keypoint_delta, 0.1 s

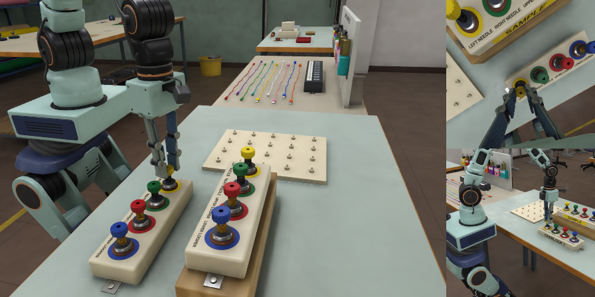R -126 325 572, 0 100 0, -55 0 -84, 25. Base. Camera 1277, -2 46 89, 100 3 0

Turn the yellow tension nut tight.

R499500500498500497502500505 B500500500
